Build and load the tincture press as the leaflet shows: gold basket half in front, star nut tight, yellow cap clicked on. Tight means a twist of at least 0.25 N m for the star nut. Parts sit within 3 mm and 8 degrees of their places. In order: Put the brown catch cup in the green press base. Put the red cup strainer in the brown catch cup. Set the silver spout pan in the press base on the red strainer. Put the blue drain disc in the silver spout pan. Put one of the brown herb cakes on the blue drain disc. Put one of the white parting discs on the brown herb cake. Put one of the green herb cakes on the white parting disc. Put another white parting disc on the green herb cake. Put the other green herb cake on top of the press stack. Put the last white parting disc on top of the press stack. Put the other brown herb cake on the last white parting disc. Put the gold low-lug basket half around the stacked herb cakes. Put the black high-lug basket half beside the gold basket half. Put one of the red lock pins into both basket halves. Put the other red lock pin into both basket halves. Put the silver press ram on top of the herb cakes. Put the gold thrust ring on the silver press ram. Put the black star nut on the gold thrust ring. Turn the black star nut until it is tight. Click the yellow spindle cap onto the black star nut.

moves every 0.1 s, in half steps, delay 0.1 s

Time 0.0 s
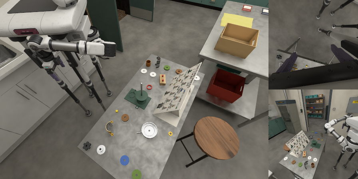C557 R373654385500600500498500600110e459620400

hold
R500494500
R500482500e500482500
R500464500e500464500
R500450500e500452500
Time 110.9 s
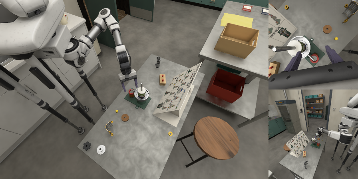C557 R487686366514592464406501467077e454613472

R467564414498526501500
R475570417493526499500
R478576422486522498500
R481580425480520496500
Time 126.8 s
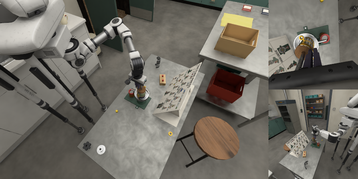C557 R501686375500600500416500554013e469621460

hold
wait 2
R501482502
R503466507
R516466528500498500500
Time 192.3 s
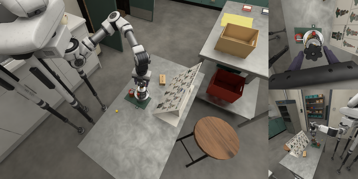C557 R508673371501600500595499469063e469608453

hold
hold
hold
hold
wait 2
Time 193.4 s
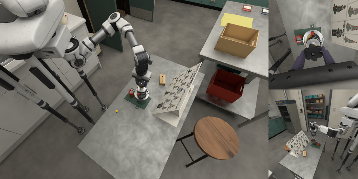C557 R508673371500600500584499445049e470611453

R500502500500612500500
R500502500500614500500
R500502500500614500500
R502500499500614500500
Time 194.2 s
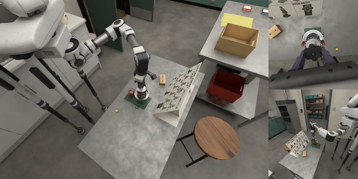C557 R508673371500600500441500419049e473622454

R502500499499614498500
R502500499500614500500
R501498497500616500500
R501498497499616498500
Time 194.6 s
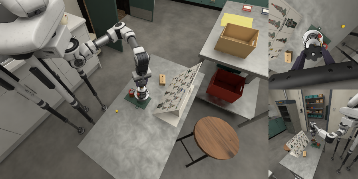C557 R508673371500600500401500488049e474626454

R501498497498614501500
R499498498500614500500e500498500
R499498498498614501500e496486502
R499498498498614501500
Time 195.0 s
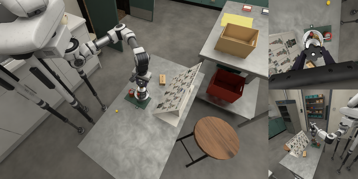C557 R508674371500600500423500564049e474627454

R499498498500614500500
R499496498500614500500
R499496498498614501500e498492501
R499496498498616501500e496484502
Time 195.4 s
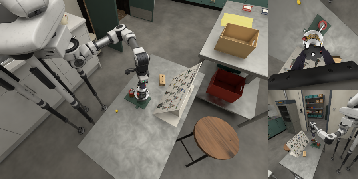C557 R508674371500600500493500600049e474628454

R499496498500616500500
R500496500500610500500
R498498501498586501500
R498498501500556500514
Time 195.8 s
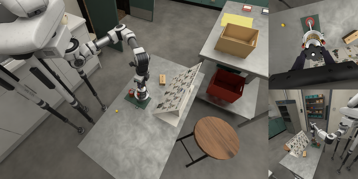C557 R508674371501600500563500578049e474629454

R500498500500528500500
hold
hold
hold
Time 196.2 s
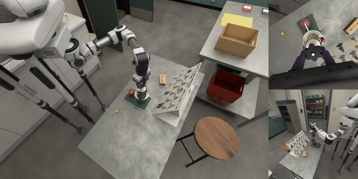C557 R508673371501600500572500569063e475630454

hold
R498502501500498500500
R498502501500484500500
R500500500500462500500
R500500500500430500500
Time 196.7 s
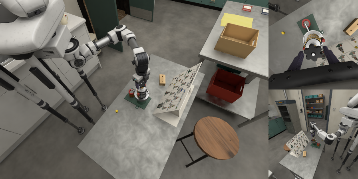C557 R508674371501600500566500575063e474629454

R500500500500402500500
R500500500498388501500
R500500500498386501500
R500500500500386500500
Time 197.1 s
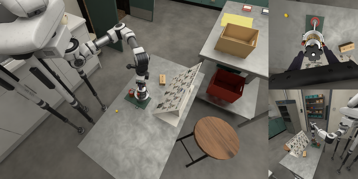C557 R508674371501600500504500600063e473625454

R500500500500384500500
R500500500500384500500
R500500500500386500500
R499498498498386501500e496482497
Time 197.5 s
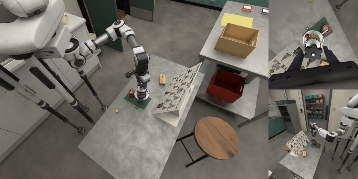C557 R508674371501600500429500571063e472620454

R499498498498384501500
R500500500500384500500
R500500500500386500500
R500500500500386500500
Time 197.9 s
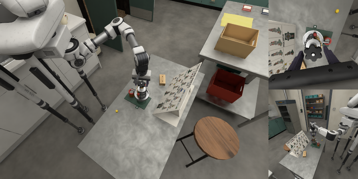C557 R508674371501600500400501496063e471615454

R500500500500384500500
R500500500500384500500
R500500500500386500500e500500500
R500500500500386500500e502510504
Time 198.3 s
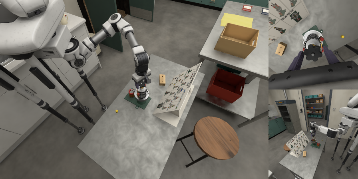C557 R508674371501600500435501424063e470610453

R500500500498384501500e499502503
R500500500500384500500e501504502
R500500500500384500500
R500502500500386500500e497492499
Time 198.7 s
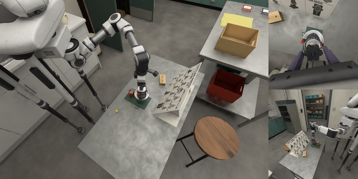C557 R508674371500600500511500401063e470611453

R501500502500386500500e502504499
R500500500500386500500
R500500500500390500500e500500500
R500498500500414500500e504514503
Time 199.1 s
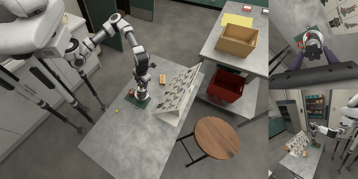C557 R508674371501600500580499440063e470610453

R499500498500442500500
R500500500501472502500
R500500500500490500500
hold
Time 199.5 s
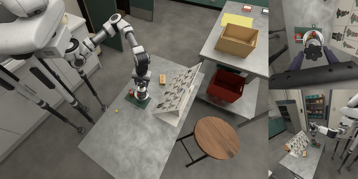C557 R508674371500600500596500472063e470611453

R500500500500500500477
R500500500
hold
hold
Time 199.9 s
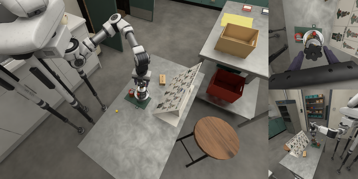C557 R508674371500600500596500473058e470611453

hold
hold
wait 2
R500502500500518500500
R500504500500538500500
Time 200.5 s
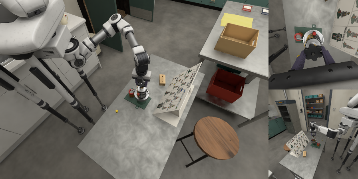C557 R508674371500600500596500472049e470612453

R500504500500570500500
R500504500500598500500
R500504500500614500500
R500502500500618500500
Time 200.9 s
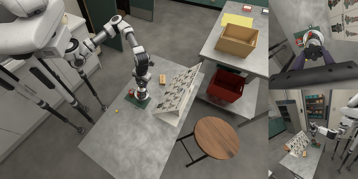C557 R508674371500600500567500426049e471616454

R502502499500618500500e510536502
R502502499500616500500
R502502499500616500500
R502502499500616500500
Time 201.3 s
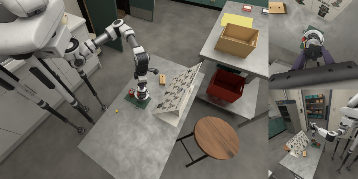C557 R508674371500600500491500400049e473622454

R502502499500616500500
R502500499500616500500
R502500499500616500500
R502500499500616500500
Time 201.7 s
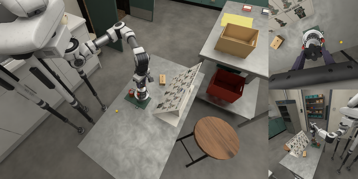C557 R508674371500600500421500439049e474626454

R501500497498616501500
R501500497498616501500
R501500497500616500500e498492501
R501500497498616501500
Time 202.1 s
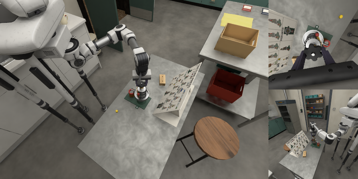C557 R508674371500600500401500517049e474628454

R499500498498616501500
R499498498500616500500
R499498498500616500500e502506499
R499498498498616501500e496482502
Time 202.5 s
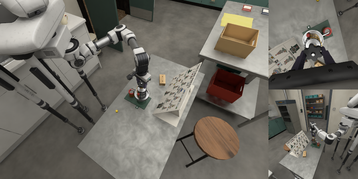C557 R508674371501600500446500584049e474630454

R499498498500616500500
R497498499500616500500
R497498499500616500500
R497498499500610500500
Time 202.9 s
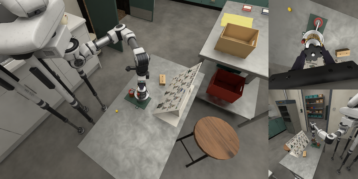C557 R508674371501600500525500597049e474630454

R498498501500586500500
R498500501500558500514
R498500501500530500500
hold
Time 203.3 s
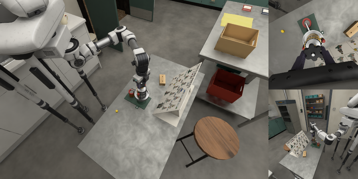C557 R508674371501600500572500569049e475632454

hold
hold
hold
R500500500500496500500
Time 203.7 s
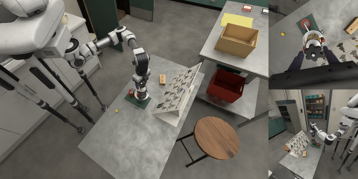C557 R508674371501600500573500568063e475632454

R500500500500482500500
R500500500500464500500
R500500500500432500500
R500500500500402500500
